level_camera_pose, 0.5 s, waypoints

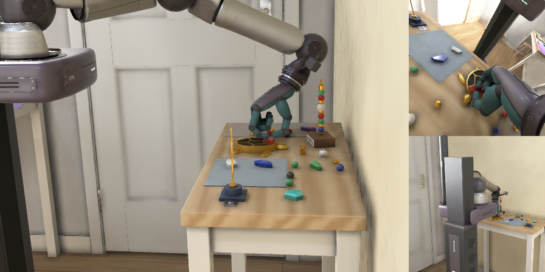R 139 366 1302, 2 98 -18, -99 0 -11, 2, tips 18 33 106, 19 58 107, 7 44 73, -10 40 65, -21 39 58. Base. Camera 386, -1 26 97, 100 4 0
R535591575502598482401500489002t500500500i500500500m500500500r500500500l500500500 B500500500

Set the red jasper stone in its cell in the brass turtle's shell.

R536588577510599489400510500014t499492500i498511501l501500500 B500499500
